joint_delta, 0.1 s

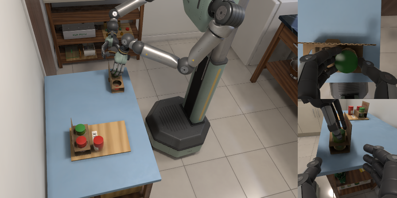R joints 22 42 -37 68 -52 32 94, 545 -180 884, 28 90 -33, 96 -26 11, 87, tips 0 -64 146, 23 41 146, 0 41 146, -23 41 147. L joints 20 -2 -39 86 -12 -88 131, 554 -41 881, 31 -2 -95, -17 -98 -4, 43, tips 0 29 144, 23 -20 145, 0 -32 146, -23 -25 146. Torso joints 861. Base. Camera 859 1120 2007, -29 -59 -75, -94 34 9

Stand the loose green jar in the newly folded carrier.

R500499500499500501499501t500499500i500500500m500500500r500500500 L500500500498500502500501t500501500i500499500m500499500r500499500 B500500500
